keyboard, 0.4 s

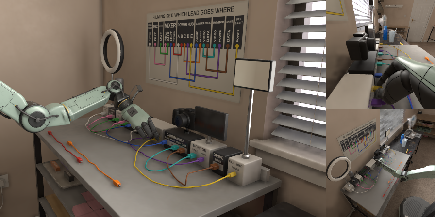R -25 373 1144, 52 83 21, 36 0 -93, 0, tips 17 45 148, 23 70 151, 8 54 76, -13 51 67. Base. Camera 1217, 1 22 98, 100 -3 0

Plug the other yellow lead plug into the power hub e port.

> a5 r1 s6 k1 q4 j1 thumb 0 -11 6 index -2 11 7
